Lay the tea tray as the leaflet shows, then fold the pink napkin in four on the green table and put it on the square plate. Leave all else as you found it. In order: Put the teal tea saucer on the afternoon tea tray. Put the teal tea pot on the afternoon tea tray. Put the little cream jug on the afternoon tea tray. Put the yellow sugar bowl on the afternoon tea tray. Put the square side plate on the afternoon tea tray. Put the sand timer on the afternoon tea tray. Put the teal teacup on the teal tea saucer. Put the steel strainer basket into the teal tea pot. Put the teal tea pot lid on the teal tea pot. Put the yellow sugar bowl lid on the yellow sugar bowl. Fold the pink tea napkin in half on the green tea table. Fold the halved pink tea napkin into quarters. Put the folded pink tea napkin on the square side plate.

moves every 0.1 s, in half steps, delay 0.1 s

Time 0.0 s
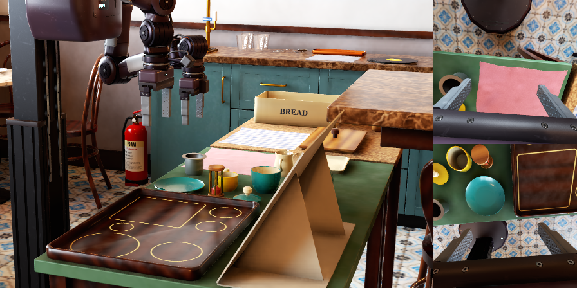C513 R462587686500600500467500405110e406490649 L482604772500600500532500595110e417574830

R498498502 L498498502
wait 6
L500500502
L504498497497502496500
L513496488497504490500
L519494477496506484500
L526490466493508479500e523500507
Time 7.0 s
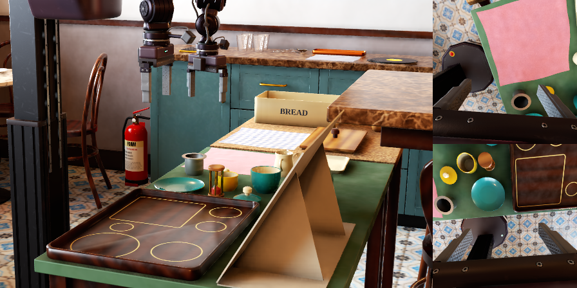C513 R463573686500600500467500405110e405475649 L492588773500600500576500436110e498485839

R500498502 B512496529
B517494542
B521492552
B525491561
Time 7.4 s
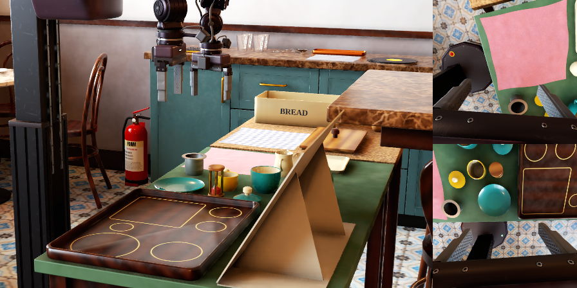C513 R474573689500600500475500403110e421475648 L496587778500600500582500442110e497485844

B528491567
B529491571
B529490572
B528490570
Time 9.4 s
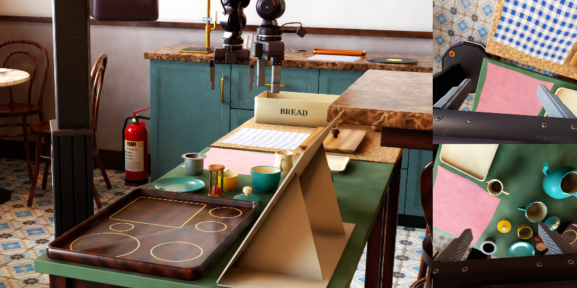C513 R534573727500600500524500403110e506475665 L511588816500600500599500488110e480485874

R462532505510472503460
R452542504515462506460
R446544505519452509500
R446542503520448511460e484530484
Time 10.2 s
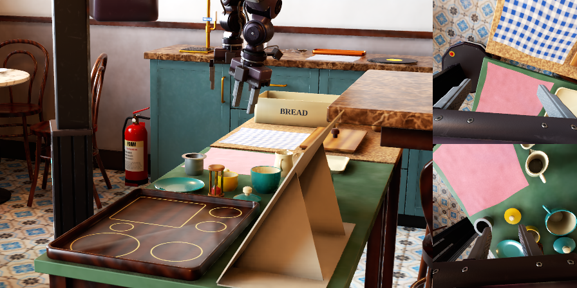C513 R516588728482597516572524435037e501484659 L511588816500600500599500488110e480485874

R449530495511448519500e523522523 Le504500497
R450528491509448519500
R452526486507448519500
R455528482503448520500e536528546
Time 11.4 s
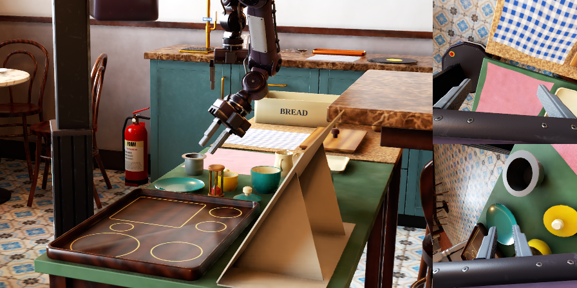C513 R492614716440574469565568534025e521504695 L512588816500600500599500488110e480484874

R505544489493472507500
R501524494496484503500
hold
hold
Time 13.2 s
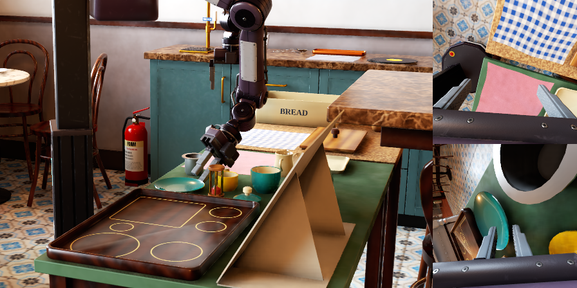C513 R487630708444567451551574544025e519518709 L511588816500600500599500488110e480484874

R494506497
R498506500
R500506502
hold
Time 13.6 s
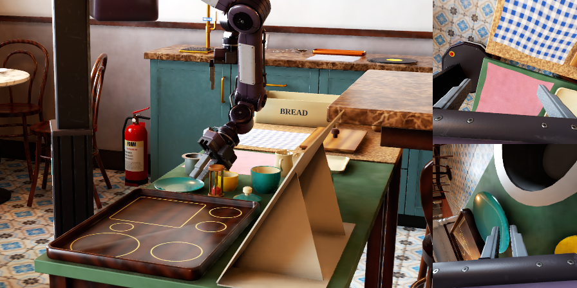C513 R486632706444567451551574544009e518520707 L511588817500600500599500488110e480485874

hold
hold
hold
R498486502
R498468500
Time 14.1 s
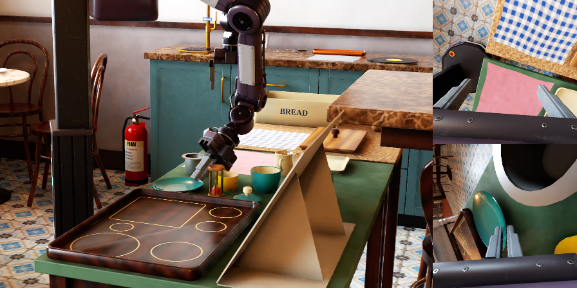C513 R486632706444567451550575544007e518520708 L511588817500600500599500488110e480485874

R500448500
R497436492
R490434469
R480438442
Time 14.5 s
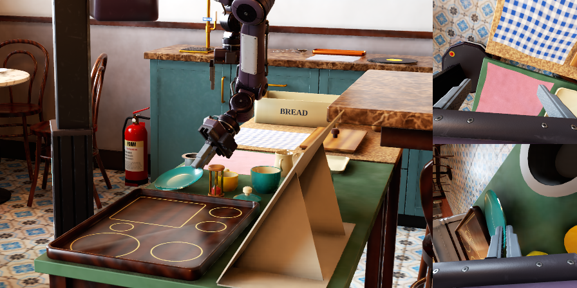C513 R486622706444567451551574544004e520512701 L511588817500600500599500488110e480485874

R473450421
R470462409
R467472406e477462431
R467476404
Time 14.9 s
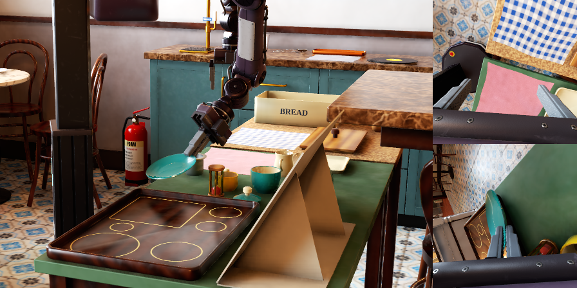C513 R481611690444568452551574544004e517502684 L511588816500600500599500488110e480485874

R467482404e456478425
R467486404e436492416
R467490404e422498416
R467494404e417496424
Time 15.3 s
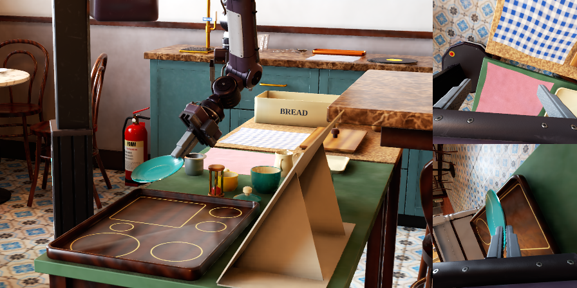C513 R474607668444567452551574544004e506497666 L512588816500600500599500488110e480485874

R467496402e421492438
R467498402e427492451
R467500404e432490461
R467504404e444488471
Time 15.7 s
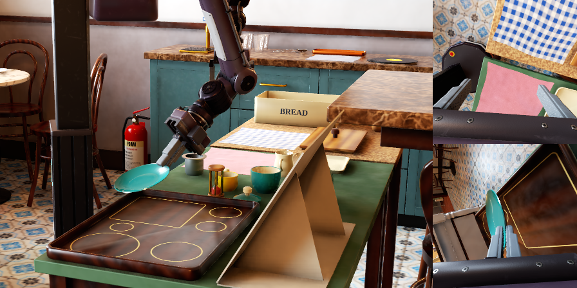C513 R467606646444567452551574544004e488495651 L511588816500600500599500488110e480485874

R469508403e455488480
R469512405
R467516406
R470522409
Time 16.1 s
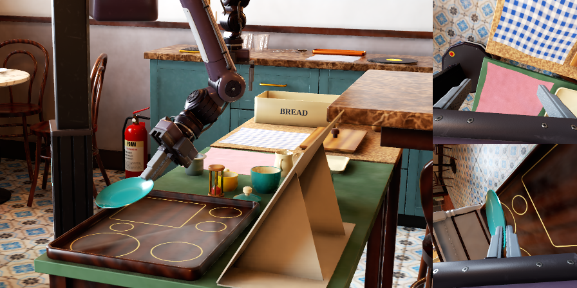C513 R460609624444567452551574544004e477493645 L511588816500600500599500488110e480485874

R473532419
R477542436
R487550465e519550518
R495550491e515556518
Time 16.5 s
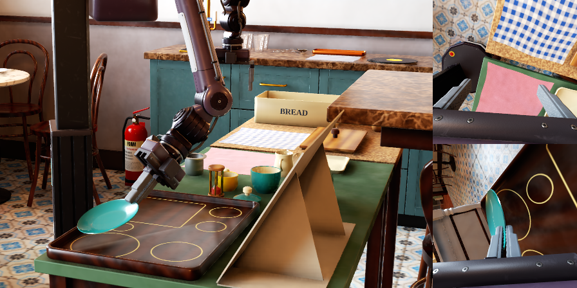C513 R454616605444567452551574544004e479497647 L511588816500600500599500488110e480485874

R494542503
R499532504
R499528504
R496524501
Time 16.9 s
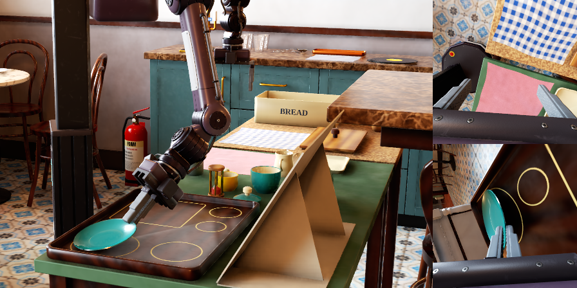C513 R454626604443566451550575543005e482507651 L512588817500600500599500488110e480485875

R496518499
R496512501
R498508502
hold
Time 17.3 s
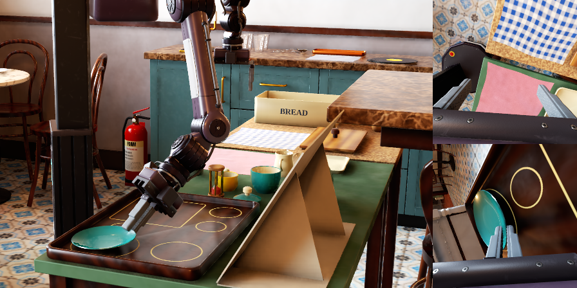C513 R453630603443566451550575543007e483511653 L511588816500600500599500488110e480485874

hold
hold
R500502500
R502502500
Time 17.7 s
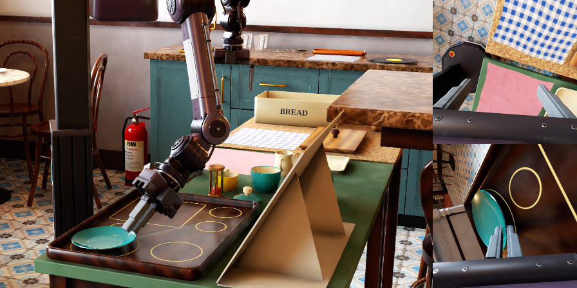C513 R453630603443566451550575544007e483512653 L512588816500600500599500488110e480485874

R504500499
R504502497501500496513
R502500498
R500498500
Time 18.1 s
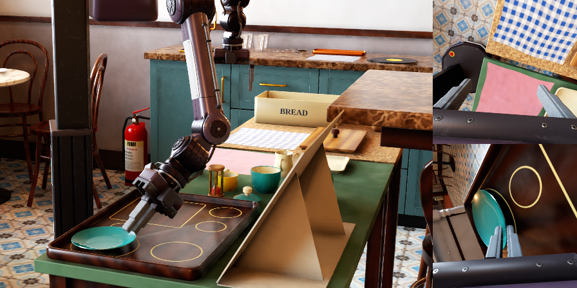C513 R453630603443566452550575543007e483512653 L511588816500600500599500488110e480485874

R500496500
hold
hold
hold
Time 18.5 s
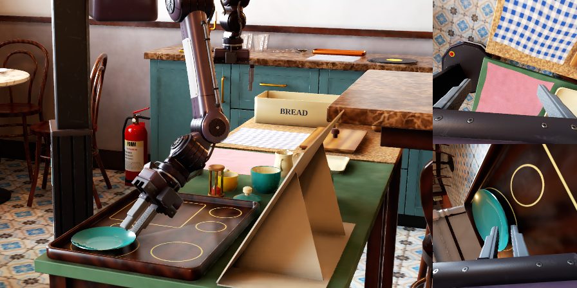C513 R453629602443567452551574544019e483511652 L511588816500600500599500488110e480485874

hold
R514486512
R528470527502506498540
R540460545508522497540
R555458561513536494540
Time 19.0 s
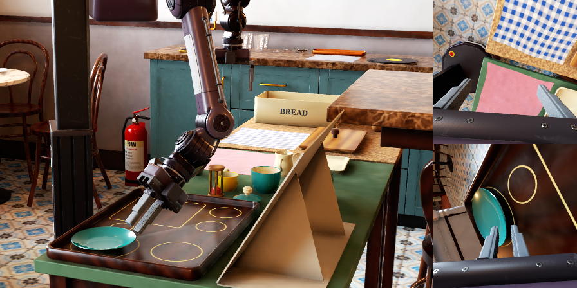C513 R457626605443568453552574543020e483507651 L512588816500600500599500488110e480485874

R566462572515546490540
R571472575515554488540
R570478573515556488540
R570482571514556486540
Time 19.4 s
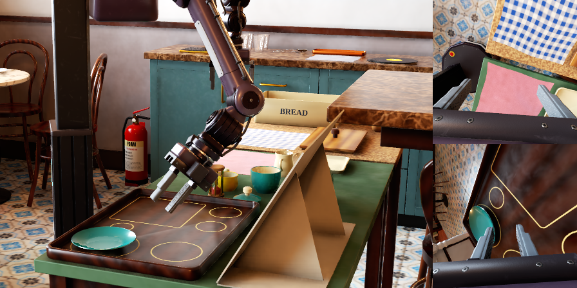C513 R471619620437576481570565530044e483501649 L511588816500600500599500488110e480485874

R565482566514556484530
R563484562512556482500
R563484562508556481500
R562484558506554481500
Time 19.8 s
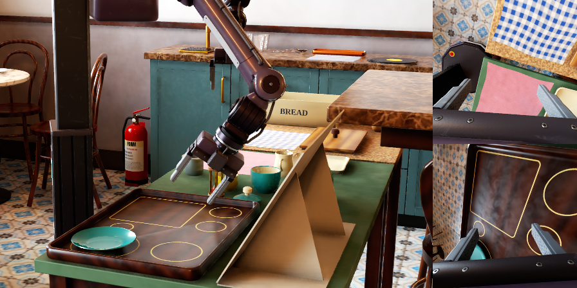C513 R487616634447583515584554503088e483500649 L512588816500600500599500488110e480485874

R564486556506554481500
R564486554503556479500
R564486552501556480500
R564486552499554480500
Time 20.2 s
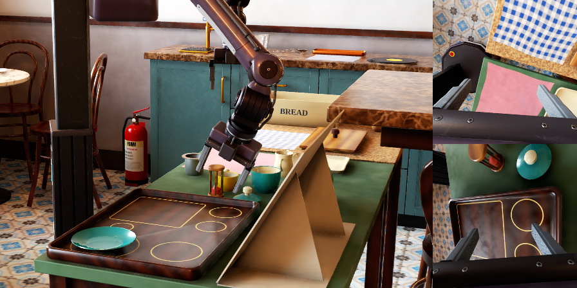C513 R502613647470589535585541467088e477493645 L512588816500600500599500488110e480485874

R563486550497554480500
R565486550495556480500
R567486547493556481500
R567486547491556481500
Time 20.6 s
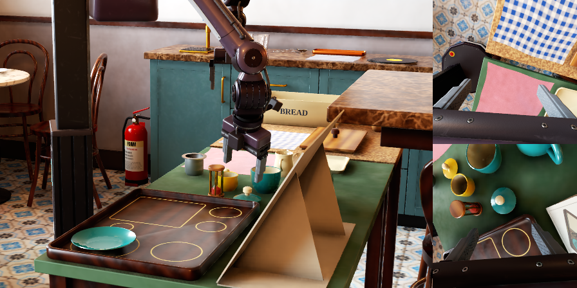C513 R517610658500592540569529434088e470485643 L511588816500600500599500488110e480485874

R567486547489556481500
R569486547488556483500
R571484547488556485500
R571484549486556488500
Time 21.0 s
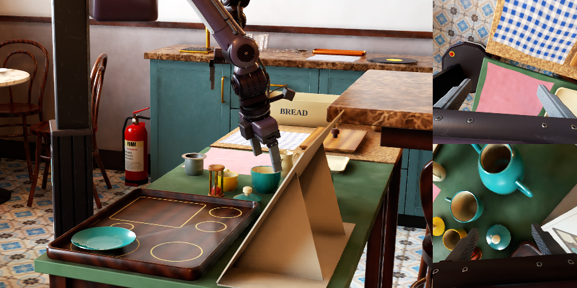C513 R533607668527593526537515408088e468482642 L511588816500600500599500488110e480485874

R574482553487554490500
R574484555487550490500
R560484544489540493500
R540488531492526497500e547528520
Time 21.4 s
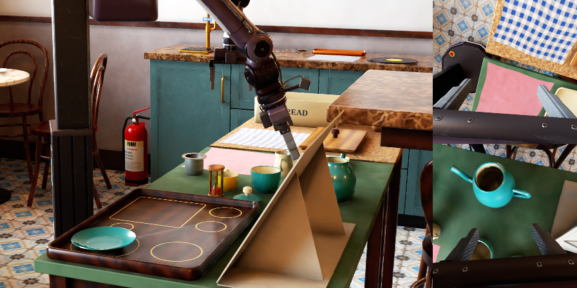C513 R550604679541591503498504400088e475489644 L511588816500600500599500488110e480485874

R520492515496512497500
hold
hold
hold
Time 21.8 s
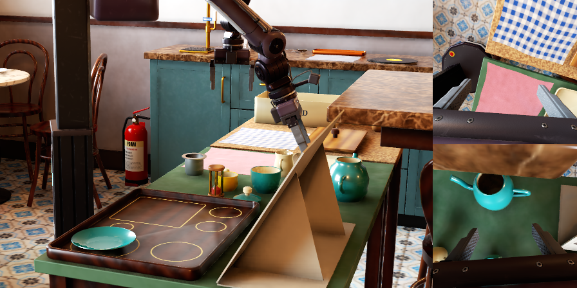C513 R556602683542590494486500401088e480493647 L512588816500600500599500488110e480484874

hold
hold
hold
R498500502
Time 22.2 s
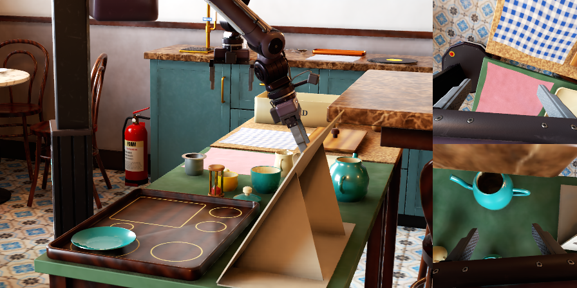C513 R556602683542590494486501401088e480493647 L511588816500600500599500488110e480485874

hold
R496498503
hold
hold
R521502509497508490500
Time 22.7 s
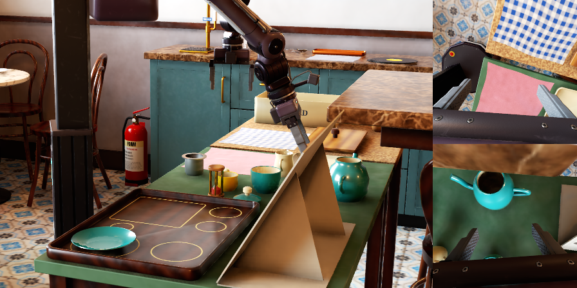C513 R556603684542590494486501401088e481493647 L511588816500600500599500488110e480485874

R549506518495518476500
R567506519491526465500
R573504518488530459500
R565502516487526463500
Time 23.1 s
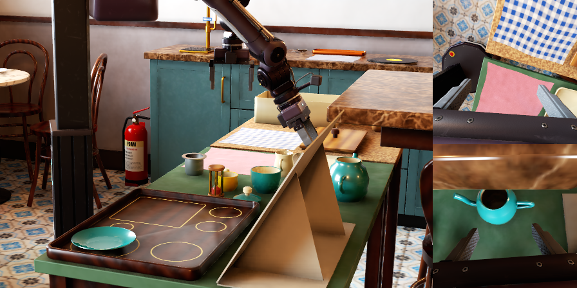C513 R565604686555582485474500403088e486498650 L511588816500600500599500488110e480485874

R550500511490518473500
R525498505494508485500
R504496501497502494500
hold
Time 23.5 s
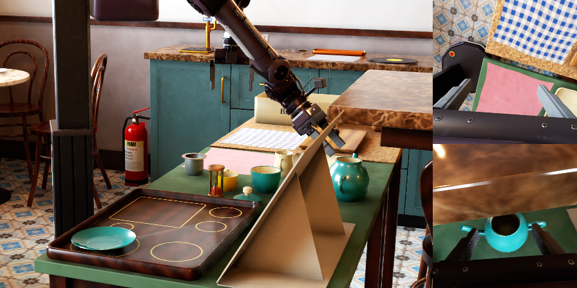C513 R577605688567569471460500408088e493506657 L512588816500600500599500488110e480484874

hold
hold
hold
R493506505494500485500e514508512
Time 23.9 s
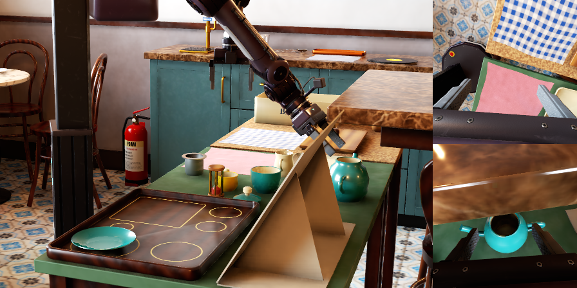C513 R577605688567568471460500408088e493506657 L511588816500600500599500488110e480484874

R489512506488500471500
R502514498488500471500
R519514489491500479500
R525516489494500489500
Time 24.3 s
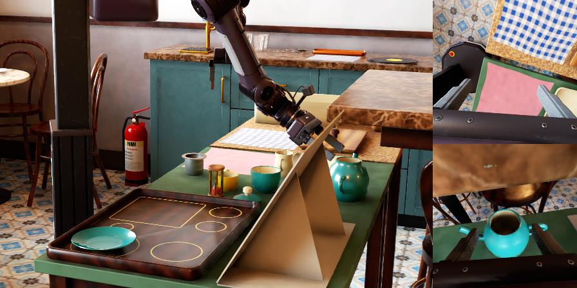C513 R577608688578553466460500408088e496509660 L511588816500600500599500488110e480485874

R523516491
R519510493500500498500
R513506494
hold
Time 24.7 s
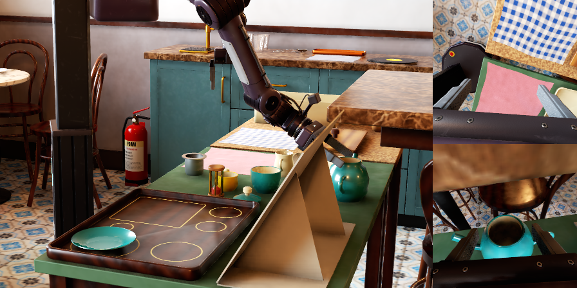C513 R583611686579550466460500408088e499513665 L512588816500600500599500488110e480485874

hold
R498498502
R498498500500500500460
R498498500500500500460
R498498500500500500460
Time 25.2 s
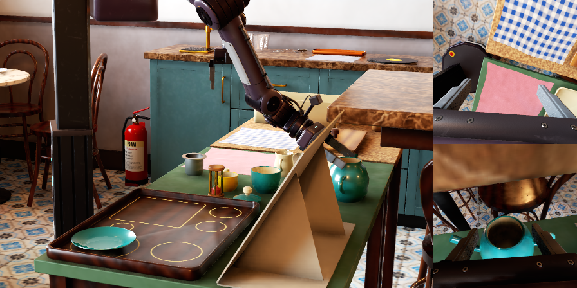C513 R583611685579550466460500408088e499514665 L511588816500600500599500488110e480485874

hold
R496498501500500500460
R494506501498500502460
R494506501498500502490
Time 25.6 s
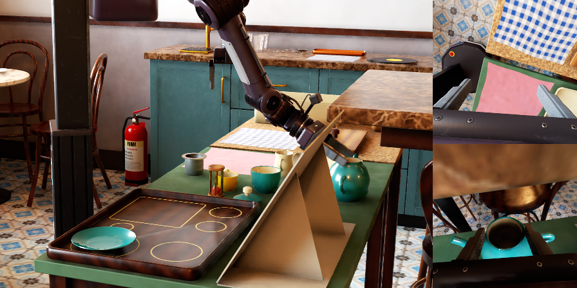C513 R584610685580550466460501408066e499514665 L511588816500600500599500488110e480485874

R494506501500500502490
R494504501500500502490
hold
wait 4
R494506503e486520500
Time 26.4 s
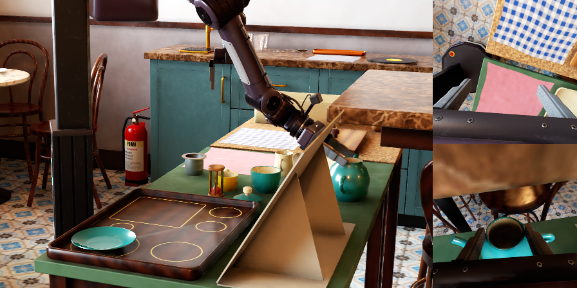C513 R584610685580550466460500408066e499514665 L511588816500600500599500488110e480485874

Re473532496
Re471534496
Re471532498
Re470532500
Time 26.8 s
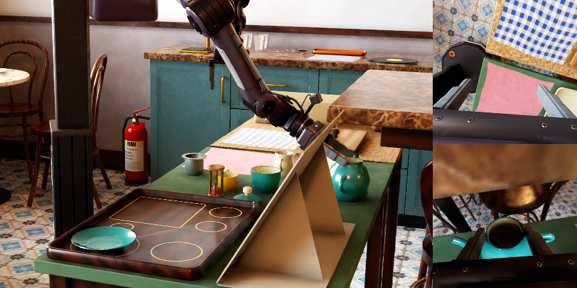C513 R584610685580549465460500408066e494518664 L511588816500600500599500488110e480485874

Re470534502
Re470534502
Re468536504
Re467536509
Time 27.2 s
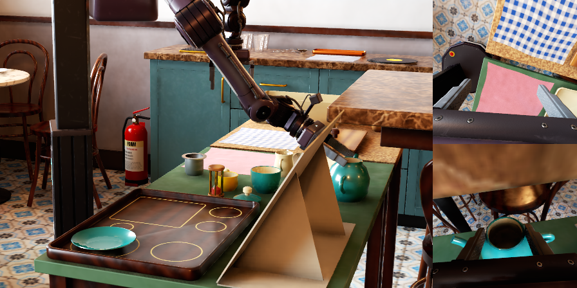C513 R584610686580549466460500408066e488525663 L511588816500600500599500488110e480485874

Re467536510
R494506501e466538515
Re464538517
Re464540521
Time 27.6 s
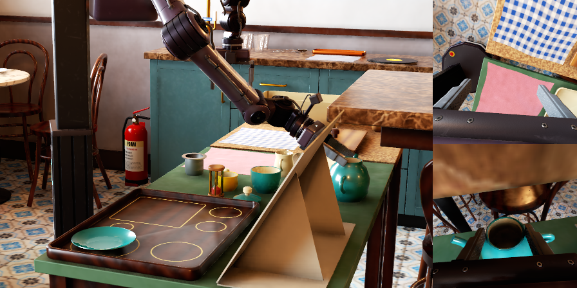C513 R584610686580549466460500408066e480532664 L511588816500600500599500488110e480485874

Re465540523
Re464540529
Re464542533
R494504501e463542537
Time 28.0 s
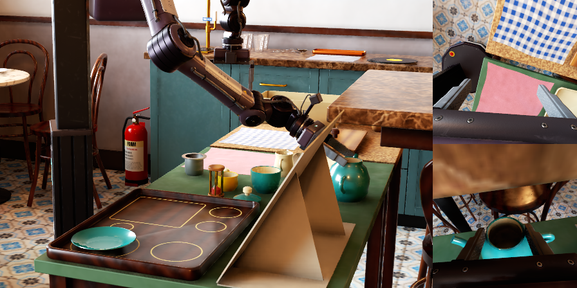C513 R584610686580549466461500408066e472540669 L511588816500600500599500488110e480484874

Re465540543
Re466538547
Re469538553
Re471536556
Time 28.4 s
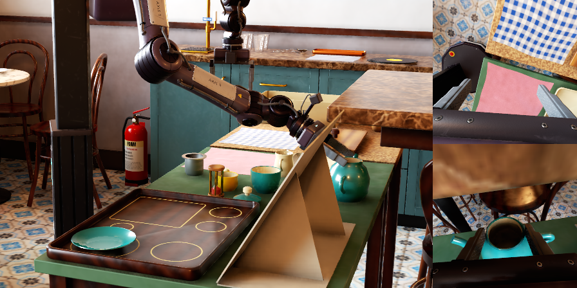C513 R584610686580550466461500408066e464548677 L511588816500600500599500488110e480484874

Re474532560
R496504499e476530564
Re481528567
Re485524571
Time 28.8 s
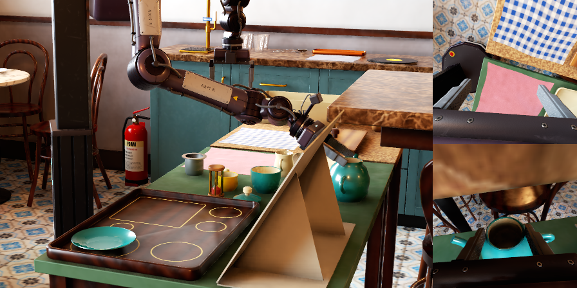C513 R584610686580550466461500408066e457555689 L511588817500600500599500488110e480485874

R492496497e487514554
R485482496e485506522
R470464490
R449452483
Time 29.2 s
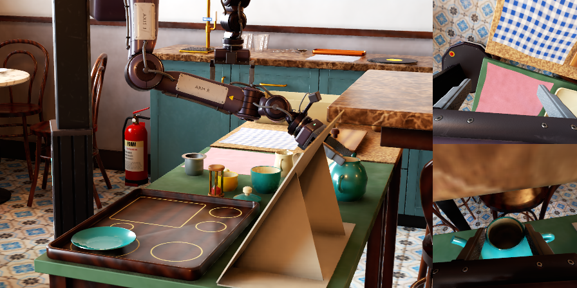C513 R582609685579551466460500408066e452558699 L512588816499600500599501488110e480485874

R426452474
R411456468
R404462462
R404468460498498498500
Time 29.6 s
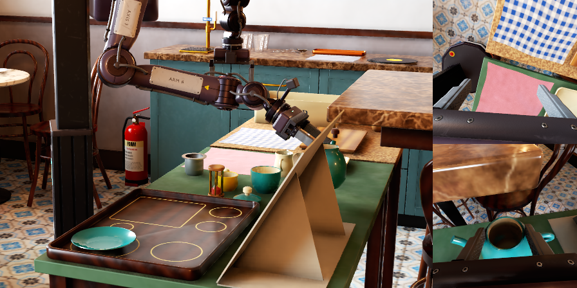C513 R565600679579551466461500408066e436555694 L511587816500600500599500488110e480485874

R405474456e413452469
R407476452e417444471
R406478448
R409482442500498498500
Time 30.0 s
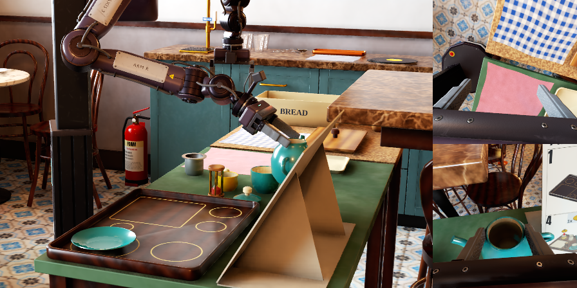C513 R544594669579551467462500408065e415544687 L512588816500600500599500488110e480485874

R413488437e437440494
R417492435500498498490e444448505
R422498434500498500460e454464520
R456500458500500500460e476486519
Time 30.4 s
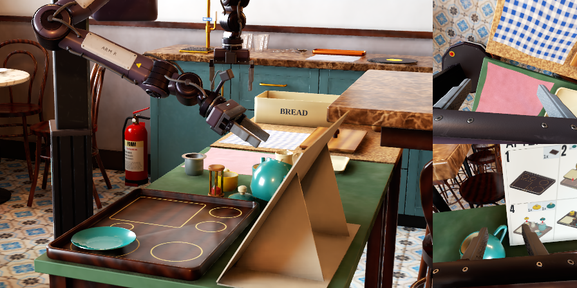C513 R525592654580550468463500407056e400530686 L511588816500600500599500488110e481485874

R486500488500500500460e495500509
R498500500498500500460e502502502
R498500502498500500470
R498500502500500500500
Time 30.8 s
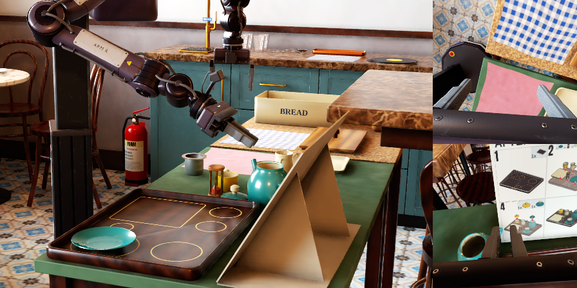C513 R522592651581550468463500407016e397528688 L512588816500600500599500488110e481485874

hold
hold
hold
R504508514504486512540e507504493
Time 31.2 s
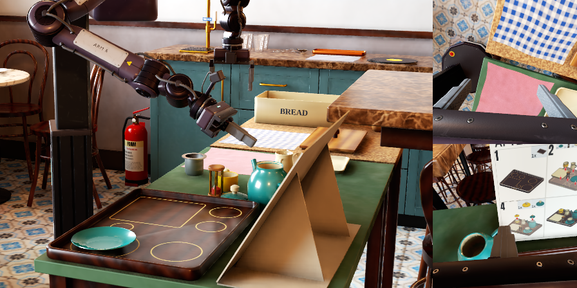C513 R522592651581550468463500407000e397528688 L511588816500600500599500488110e481485874

R512516529507472523540e516508482
R514518530508466529540e528512468
R512520531507462533540e538512454
R508518529505460534540e547498433
